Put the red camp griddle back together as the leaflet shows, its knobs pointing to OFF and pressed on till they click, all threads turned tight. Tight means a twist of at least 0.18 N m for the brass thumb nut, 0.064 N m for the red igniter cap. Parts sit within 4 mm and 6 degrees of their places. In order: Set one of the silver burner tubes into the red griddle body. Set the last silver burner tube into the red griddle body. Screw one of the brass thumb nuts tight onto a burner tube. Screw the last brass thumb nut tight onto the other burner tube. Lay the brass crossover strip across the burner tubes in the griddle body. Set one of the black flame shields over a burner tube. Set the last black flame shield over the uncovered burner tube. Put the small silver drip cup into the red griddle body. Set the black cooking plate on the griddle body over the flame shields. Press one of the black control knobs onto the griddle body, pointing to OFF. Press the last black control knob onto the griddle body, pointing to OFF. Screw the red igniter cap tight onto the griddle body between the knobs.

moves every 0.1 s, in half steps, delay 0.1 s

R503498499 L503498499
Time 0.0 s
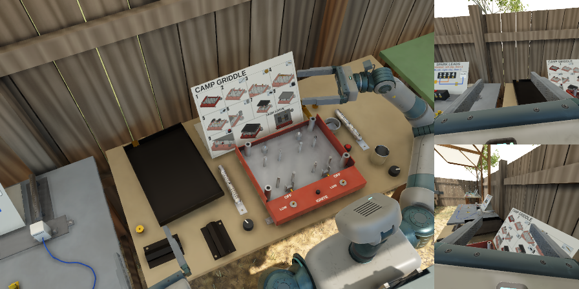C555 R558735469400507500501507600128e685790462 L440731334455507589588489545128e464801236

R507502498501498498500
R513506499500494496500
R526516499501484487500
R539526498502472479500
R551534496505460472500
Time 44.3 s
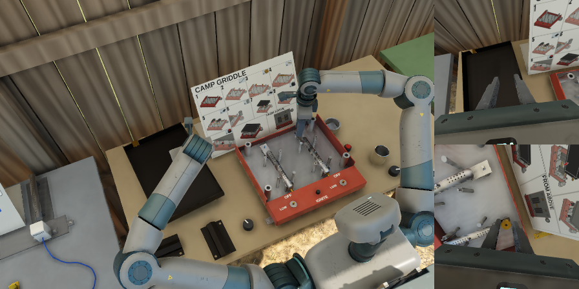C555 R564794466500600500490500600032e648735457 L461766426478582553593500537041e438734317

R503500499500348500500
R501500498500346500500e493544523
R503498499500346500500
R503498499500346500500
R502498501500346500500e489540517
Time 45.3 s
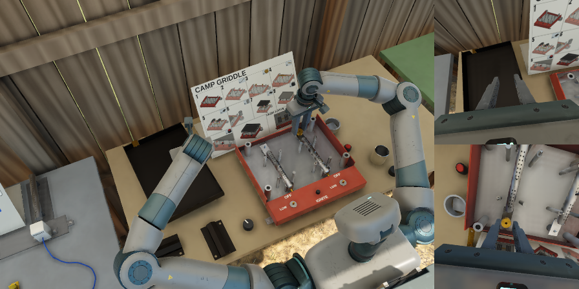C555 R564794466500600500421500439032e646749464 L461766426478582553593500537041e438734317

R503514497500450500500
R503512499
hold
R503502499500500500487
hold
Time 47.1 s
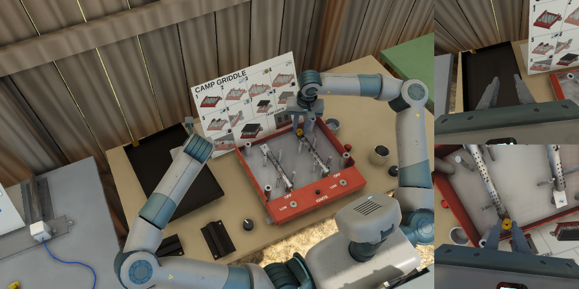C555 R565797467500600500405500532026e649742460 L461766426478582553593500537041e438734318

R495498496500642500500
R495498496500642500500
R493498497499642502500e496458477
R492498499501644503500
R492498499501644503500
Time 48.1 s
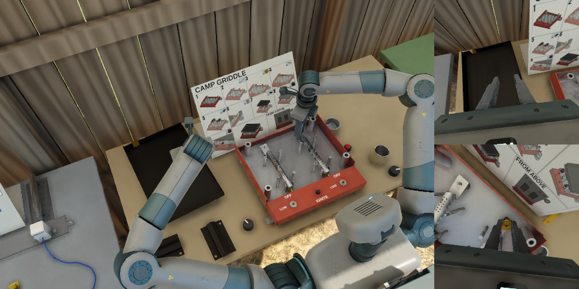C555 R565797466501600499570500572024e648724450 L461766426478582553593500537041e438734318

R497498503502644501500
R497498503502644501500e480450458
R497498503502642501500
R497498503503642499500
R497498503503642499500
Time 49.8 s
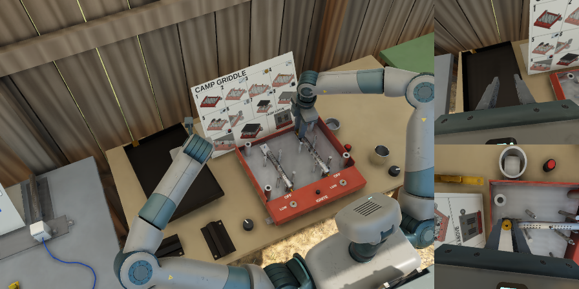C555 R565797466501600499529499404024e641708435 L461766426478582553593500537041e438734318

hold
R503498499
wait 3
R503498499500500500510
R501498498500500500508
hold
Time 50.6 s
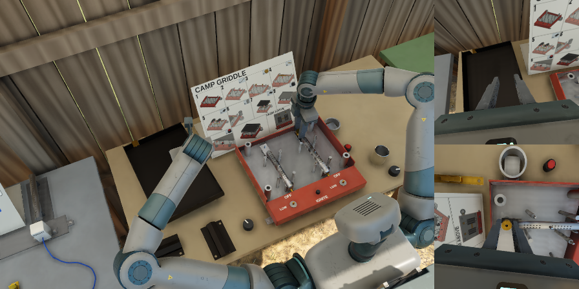C555 R565797466501600500529499404034e641708435 L461766426478582553593500537041e438734317

R501492498500494500500e505508510
R499480502501484503500e513520522
R499478502501460503500e518530531
R499484502499434502500
R502492501500414500500
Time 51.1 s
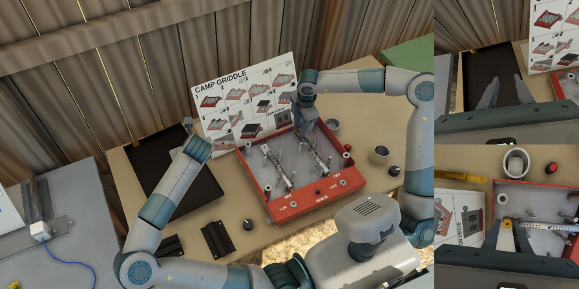C555 R564794466500600500542500409032e644711439 L461766426478582553593500537041e438734318

R502496501500408500500
R503498499500398500500
R503498499500384500500
R503500499500368500500
R503500499500360500500e511548539
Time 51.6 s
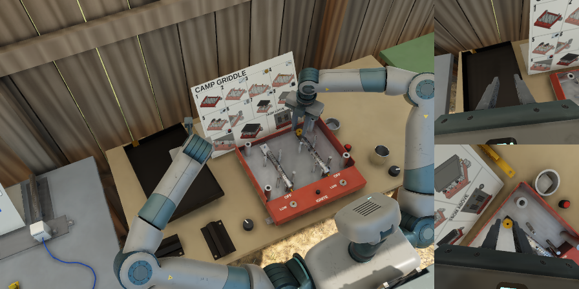C555 R564794466500600500591500460032e647720446 L461766426478582553593500537041e438734318

R503500499499356502500
R503498499499356502500
R503498499500356500500
R503498499500356500500e501544530
R503500499500358500500e498530521
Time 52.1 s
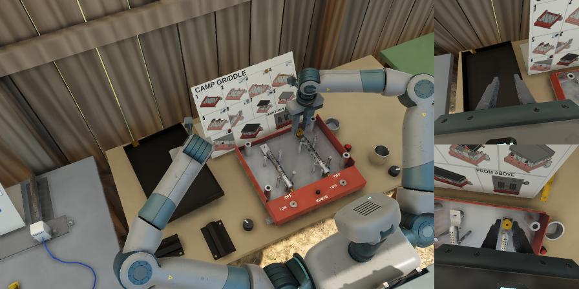C555 R564794466500600500582500557032e648729453 L461766426478582553593500537041e438734317

R503500499500362500500
R503498499500364500500
R501498498499362502500e498538523
R503498499499358502500
R503498499500356500500
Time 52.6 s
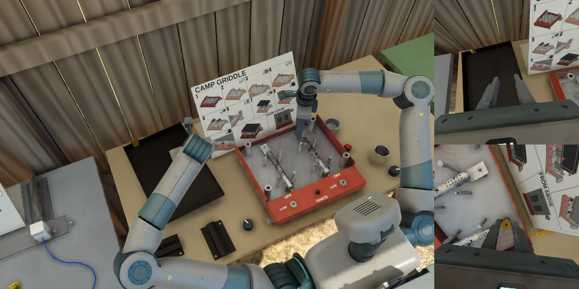C555 R564794466500600500497500600032e648736457 L461766426478582553593500537041e438734317

R503500499500356500500
R503500499500356500500e490540520
R503500499500356500500
R503498499500356500500
R503498499500354500500e489536517
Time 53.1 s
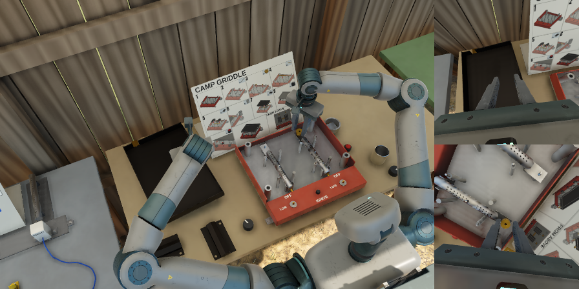C555 R564794466500600500413500549032e647744462 L461766426478582553593500537041e438734317

R501498498500354500500
R501498498500354500500
R503498499500356500500e489534513
R503502499500366500500e493520508
R503508499500384500500e503494497
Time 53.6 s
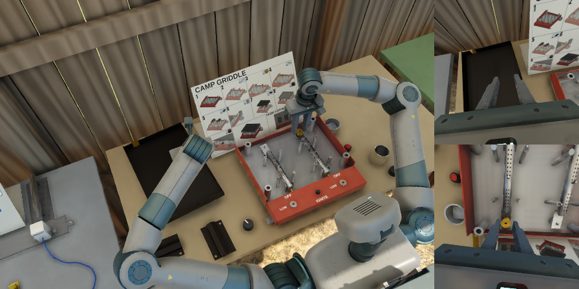C555 R564794466500600500413500450032e646751464 L461766426478582553593500537041e438734317

R501510498500414500500e504488495
R503512499500450500500
R503510499
hold
R503502499502498501487
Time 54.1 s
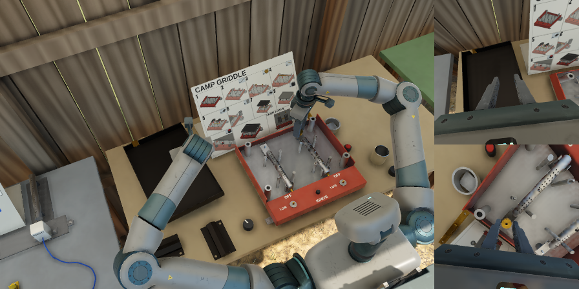C555 R564796466500600500446500416032e646750464 L461766426478582553593500537041e438734317

hold
hold
hold
hold
hold
R503498499500526500500
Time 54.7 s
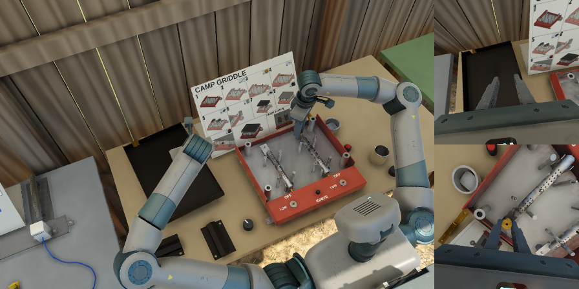C555 R564796466500600500447500415025e647750464 L461766426478582553593500537041e438734317

R503498499500554500500
R503498499500592500500e504478491
R503498497500618500500
R501498496500636500500
R501498496500642500500e501466485
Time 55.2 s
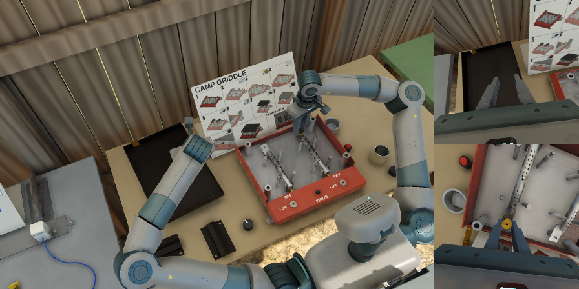C555 R564796467500600501407500462025e648745462 L461766426478582553593500537041e438734318

R500498496499644502500
R498498495499644502500e501460481
R497498497499646502500
R497498497499646502500
R496498499499646502500e498460478
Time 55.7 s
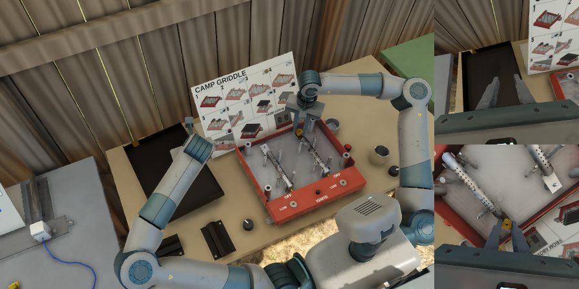C555 R565797466501600500420500560024e649738458 L461766426478582553593500537041e438734318

R494498498499646502500
R494498500499646502500
R494498500501644503500e493458474
R494498500502644501500
R493498502502646501500
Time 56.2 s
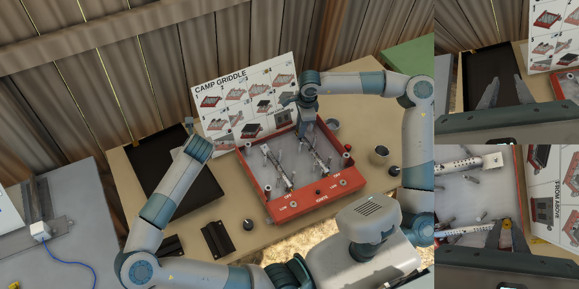C555 R565797466501600499500501600024e649731454 L461766426478582553593500537041e438734318

R493498502502646501500e487452467
R492498503504646501500
R492498503504646501500
R494498504504646501500e481450460
R494498504504646501500
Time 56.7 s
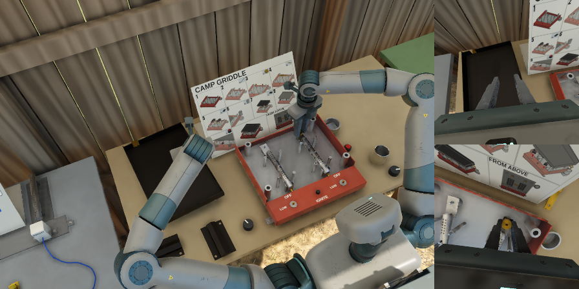C555 R565797465500600499591500541024e647719446 L461766426478582553593500537041e438734318

R495498507504644500500
R495498507503644499500e467448451
R496498505503644499500
R498498506503646499500
R498498506503642499500
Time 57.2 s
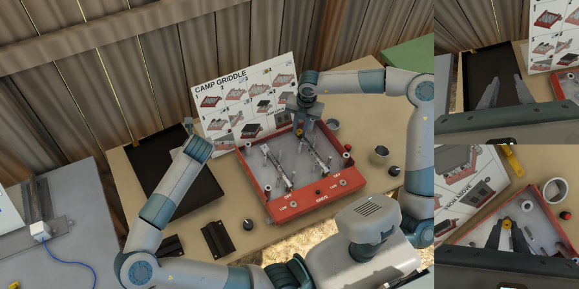C555 R565797466500600499588499452024e643711438 L461766426478582553593500537041e438734318

R498498506503626499500e473474470
R500498504503600499500e491496496
R500498504503564499500
hold
R500498504502512501500
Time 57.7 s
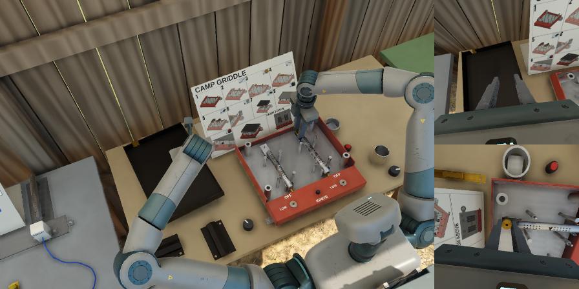C555 R564797466500600499531499405024e639706433 L461766426478582553593500537041e438734318

hold
hold
hold
R503498499500500500500
hold
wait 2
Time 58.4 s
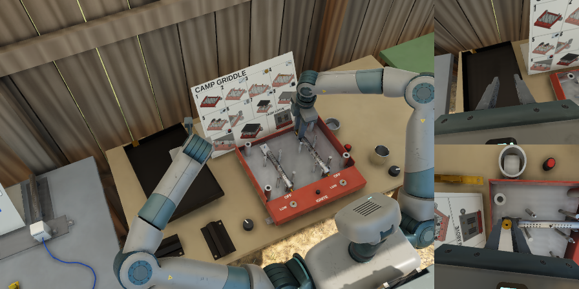C555 R564797466500600499529499404024e639706433 L461766426478582553593500537041e438734318

hold
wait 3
R503498499500500500510
R503498499500500500508
hold
hold
